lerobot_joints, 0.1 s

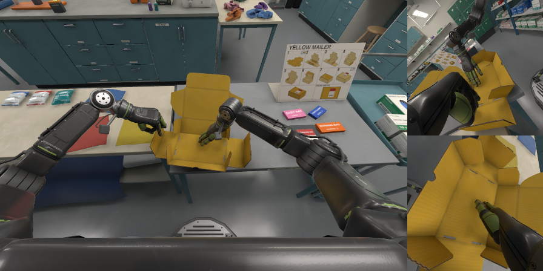R joints 53 21 -66 83 57 -80 -13, 473 -75 835, -15 -39 -91, 38 83 -41, 30, tips 55 104 74, 27 144 96, 4 154 101, -17 142 101, -39 120 89. L joints 42 48 -43 91 102 -71 -62, 465 179 931, 2 -21 -98, -8 98 -21, 0, tips 21 -44 80, 17 -48 125, 6 -44 74, -10 -40 66, -23 -39 60. Torso joints 471. Base. Head 0 54. Camera 95 1 1430, 59 0 -81, 0 -100 0
{"right_j1.pos": 53.0, "right_j2.pos": 21.5, "right_j3.pos": -66.2, "right_j4.pos": 82.9, "right_j5.pos": 56.6, "right_j6.pos": -80.1, "right_j7.pos": -13.2, "right_grip.pos": 31, "right_thumb_x.pos": 55.3, "right_thumb_y.pos": 103.8, "right_thumb_z.pos": 74.1, "right_index_x.pos": 26.5, "right_index_y.pos": 143.8, "right_index_z.pos": 96.4, "right_middle_x.pos": 4.5, "right_middle_y.pos": 154.1, "right_middle_z.pos": 101.2, "right_ring_x.pos": -17.2, "right_ring_y.pos": 141.8, "right_ring_z.pos": 101.5, "right_little_x.pos": -39.3, "right_little_y.pos": 119.9, "right_little_z.pos": 89.1, "left_j1.pos": 42.4, "left_j2.pos": 47.5, "left_j3.pos": -42.8, "left_j4.pos": 90.7, "left_j5.pos": 101.9, "left_j6.pos": -71.5, "left_j7.pos": -61.6, "left_grip.pos": 0, "left_thumb_x.pos": 20.9, "left_thumb_y.pos": -44.1, "left_thumb_z.pos": 80.2, "left_index_x.pos": 17.2, "left_index_y.pos": -47.9, "left_index_z.pos": 124.6, "left_middle_x.pos": 6.3, "left_middle_y.pos": -43.6, "left_middle_z.pos": 74.3, "left_ring_x.pos": -10.0, "left_ring_y.pos": -39.8, "left_ring_z.pos": 66.5, "left_little_x.pos": -22.7, "left_little_y.pos": -38.8, "left_little_z.pos": 60.0, "t1.pos": 470.5, "forward.pos": 0.0, "left.pos": 0.0, "turn_left.pos": 0.0, "pan.pos": -0.1, "tilt.pos": 54.1}

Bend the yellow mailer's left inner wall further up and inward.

{"right_j1.pos": 53.6, "right_j2.pos": 19.4, "right_j3.pos": -68.1, "right_j4.pos": 79.5, "right_j5.pos": 57.0, "right_j6.pos": -82.9, "right_j7.pos": -14.3, "right_grip.pos": 16, "right_thumb_x.pos": 54.7, "right_thumb_y.pos": 104.0, "right_thumb_z.pos": 74.3, "right_index_x.pos": 26.4, "right_index_y.pos": 144.3, "right_index_z.pos": 96.1, "right_middle_x.pos": 12.0, "right_middle_y.pos": 139.3, "right_middle_z.pos": 115.2, "right_ring_x.pos": -17.4, "right_ring_y.pos": 145.0, "right_ring_z.pos": 97.5, "right_little_x.pos": -39.7, "right_little_y.pos": 122.9, "right_little_z.pos": 84.9, "left_j1.pos": 46.4, "left_j2.pos": 48.5, "left_j3.pos": -44.3, "left_j4.pos": 91.1, "left_j5.pos": 98.1, "left_j6.pos": -74.1, "left_j7.pos": -56.6, "left_grip.pos": 0, "left_thumb_x.pos": 21.5, "left_thumb_y.pos": -43.9, "left_thumb_z.pos": 80.2, "left_index_x.pos": 17.2, "left_index_y.pos": -48.0, "left_index_z.pos": 124.4, "left_middle_x.pos": 6.3, "left_middle_y.pos": -43.7, "left_middle_z.pos": 74.2, "left_ring_x.pos": -10.3, "left_ring_y.pos": -39.8, "left_ring_z.pos": 66.3, "left_little_x.pos": -22.6, "left_little_y.pos": -38.8, "left_little_z.pos": 59.9, "t1.pos": 470.2, "forward.pos": 0.0, "left.pos": 0.0, "turn_left.pos": 0.0, "pan.pos": -0.1, "tilt.pos": 54.1}
